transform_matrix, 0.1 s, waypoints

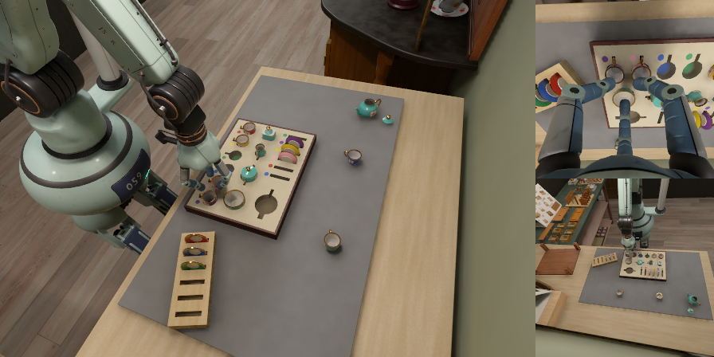R 329 -2 97, -1 1 -100, 52 85 0, 32, tips 0 -24 147, 20 11 146, -22 13 147. Base. Camera 660 -344 682, -28 53 -80, 93 36 -8
matrix: -0.852 0.524 -0.006 0.329 0.524 0.852 0.005 -0.002 0.008 0.001 -1.000 0.097; gripper: 0.032; thumb: 0.000 -0.024 0.147; index: 0.020 0.011 0.146; middle: -0.022 0.013 0.147
base: 0.000 0.000 0.000

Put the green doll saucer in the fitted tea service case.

matrix: -0.961 0.277 -0.010 0.340 0.277 0.961 -0.009 -0.053 0.007 -0.011 -1.000 0.105; gripper: 0.025; thumb: 0.000 -0.019 0.147; index: 0.017 0.009 0.146; middle: -0.018 0.010 0.147
base: -0.001 0.000 0.000
